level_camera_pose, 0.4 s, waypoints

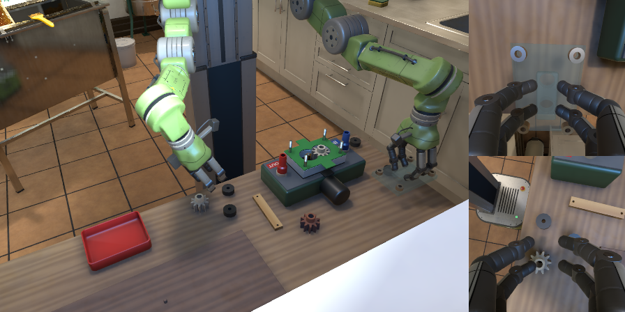R -82 590 674, 29 93 24, 63 0 -77, 30, tips 18 -23 147, 18 23 146, -18 23 146, -18 -23 146. L 422 618 719, -1 100 0, -46 0 89, 24, tips 18 20 146, 18 -20 146, -18 -20 146, -18 19 146. Base. Camera 1548, -2 61 79, 100 3 0
R479647419529593524563500423030t500500500i500500500m500500500r500500500 L606655430499600500454500589024t500500500i500500500m500500500r500500500 B500500500

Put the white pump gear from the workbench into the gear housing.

R475649420533593517546500411030t500499500i500500501 L606654430499600500454500589009t500494498i500511496m500512496r500488496
